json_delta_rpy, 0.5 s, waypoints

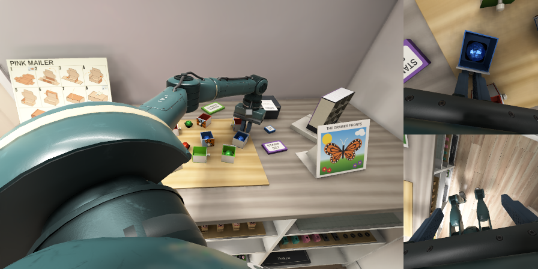R 403 -106 351, 0 0 -100, 0 -100 0, 110. L 535 441 31, -13 -6 -99, -40 92 -1, 10. Base. Head 57 40. Camera 76 71 505, 42 64 -65, 84 -55 0

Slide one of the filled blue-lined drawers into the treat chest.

{"left": {"position": {"x": 5.4, "y": -5.3, "z": 42.4}, "rotation": {"roll": 0.1, "pitch": 0.0, "yaw": 16.7}, "grip": 0.00}, "base": {"forward": 0.0, "left": -0.1, "turn_left": 0.0}, "head": {"pan": -0.1, "tilt": 0.0}}
